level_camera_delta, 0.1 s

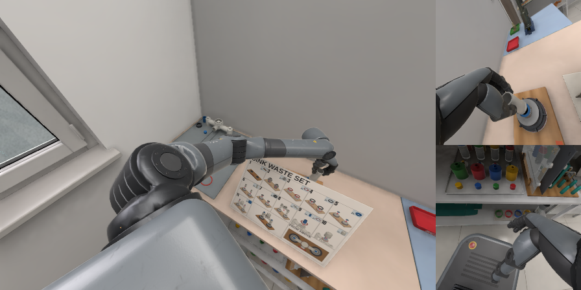R 152 985 -51, -52 85 8, 78 43 46, 96, tips 17 -13 122, 29 106 123, 6 107 125, -18 107 121. L 486 589 393, 1 100 0, -100 1 9, 23, tips 17 -27 123, 25 -67 124, 6 -67 124, -14 -43 56. Base. Head 54 46. Camera 1569, 0 72 70, 100 0 0

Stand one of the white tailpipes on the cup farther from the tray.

Rt500500500i500500500m500500500r500500500 L499501500500500500486t503476493i499513496m500511496r500500500 B500500500 E499500
